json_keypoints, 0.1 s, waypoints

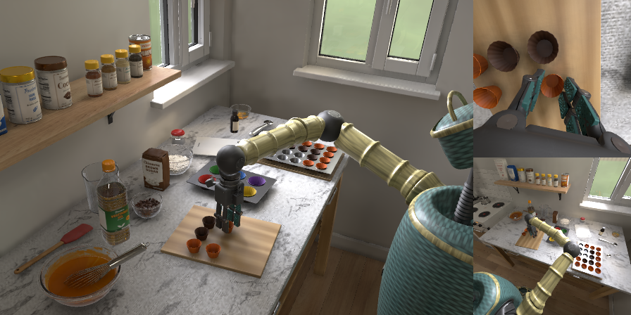R 673 155 49, 0 0 -100, -20 -98 0, 38. Base. Camera 18 1096 913, 49 -73 -48, -82 -57 4
{"arm": {"points": [673.1, 154.4, 168.6, 679.3, 183.3, 48.7, 667.6, 126.4, 48.4]}, "base": [0.0, 0.0, 0.000]}

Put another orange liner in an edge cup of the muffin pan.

{"arm": {"points": [673.0, 151.2, 194.3, 678.8, 179.4, 74.5, 667.9, 123.7, 74.2]}, "base": [-0.6, 0.0, 0.000]}
